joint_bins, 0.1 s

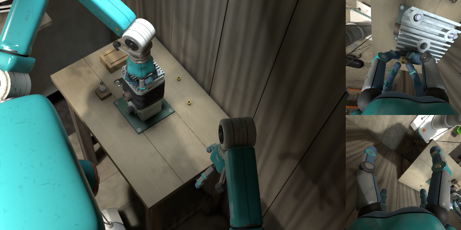R joints 88 46 -50 95 97 -112 -21, 453 -160 318, 0 0 -100, -1 100 0, 126, tips 0 -73 123, 72 0 123, 0 72 123, -72 0 123. L joints 128 65 -122 117 -61 61 127, 403 232 236, 1 -1 -100, 34 94 -1, 21, tips 0 17 123, 17 0 123, 0 -17 123, -17 0 123. Torso joints 427. Base. Camera 94 -497 1399, 26 43 -86, 89 -45 4

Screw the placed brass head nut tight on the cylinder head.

128 128 128 128 128 128 128 255 128 128 128 128 128 128 128 128 128 128 128 128 133 126 121 128 132 124 170 26 128 126 128 126 128 128 128 130 128 130 128 128 128 128 128 128
